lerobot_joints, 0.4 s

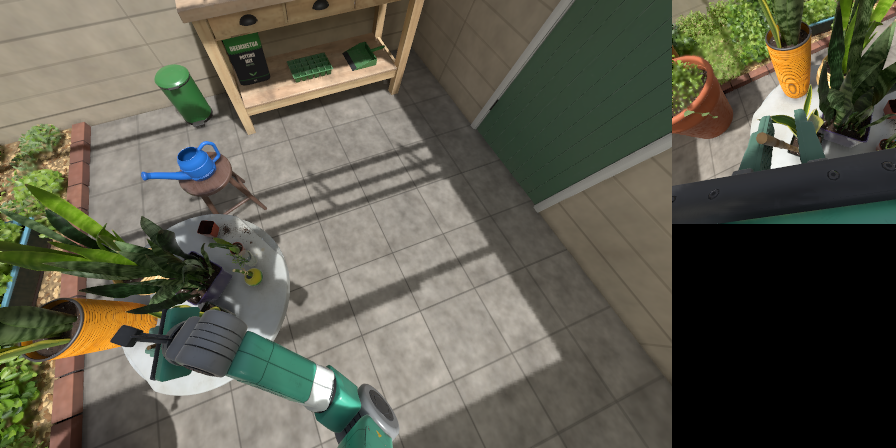R joints 75 16 -125 139 46 -80 151, 182 364 1014, -9 81 -58, 99 12 2, 24. Torso joints 313. Camera 256 3 1521, 36 2 -93, 5 -100 0
{"j1.pos": 75.3, "j2.pos": 16.1, "j3.pos": -124.5, "j4.pos": 138.7, "j5.pos": 45.6, "j6.pos": -80.2, "j7.pos": 151.2, "grip.pos": 22, "t1.pos": 312.8}

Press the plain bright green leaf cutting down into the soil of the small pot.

{"j1.pos": 75.3, "j2.pos": 16.1, "j3.pos": -124.5, "j4.pos": 138.7, "j5.pos": 45.6, "j6.pos": -80.3, "j7.pos": 151.2, "grip.pos": 18, "t1.pos": 312.8}
